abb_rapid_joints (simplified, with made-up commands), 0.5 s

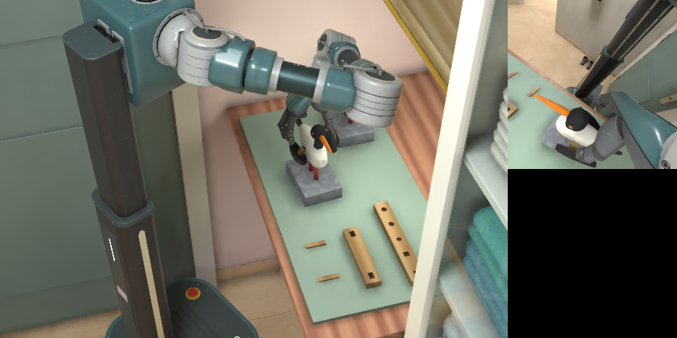R joints 78 56 -102 115 -78 82 81, 338 -181 997, 10 -15 -98, -92 36 -15, 82, tips 15 -1 124, 23 96 125, 6 96 125, -10 41 66, -22 39 60. Torso joints 850. Base. Camera -656 -1238 2290, 44 56 -70, 77 -64 -3
MoveAbsJ [77.6,55.8,-102.1,115.4,-78.3,82.5,80.7], v10, fine, tool0;
g_MoveTo 82.2;
Set_thumb [15.1,-1.2,124.0];
Set_index [23.2,95.6,125.5];
Set_middle [6.0,96.5,125.2];
Set_ring [-9.8,40.5,66.3];
Set_little [-21.7,39.1,60.0];
Set_torso [849.7];
Set_base [0.0,0.0,0.0];

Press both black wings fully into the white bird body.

MoveAbsJ [76.8,55.4,-106.8,134.0,-107.2,79.9,105.8], v150, fine, tool0;
g_MoveTo 79.6;
Set_thumb [15.1,-0.7,124.6];
Set_index [23.2,94.0,125.5];
Set_middle [6.0,94.0,125.1];
Set_ring [-9.8,39.5,66.3];
Set_little [-21.5,39.1,60.1];
Set_base [0.0,0.1,0.0];
